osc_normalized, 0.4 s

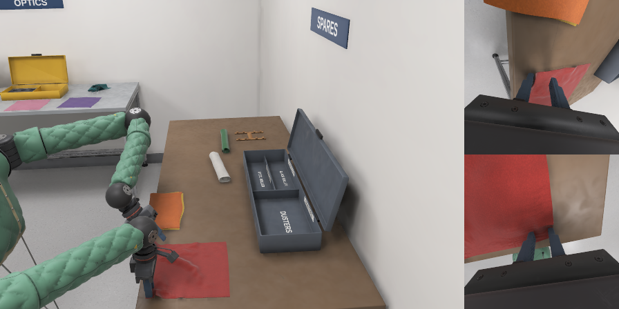R 709 -306 814, 0 0 -100, 0 -100 0, 27. L 709 -82 827, 57 -14 -81, 82 -1 57, 33. Base. Camera 928 -1255 1686, 4 91 -42, 100 -5 -2

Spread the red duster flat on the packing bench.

[0.014, -0.005, 0.126, 0.004, 0.004, -0.049, 0.51, -0.040, 0.005, 0.034, 0.000, 0.005, 0.009, 0.40, 0.000, 0.000, 0.000]
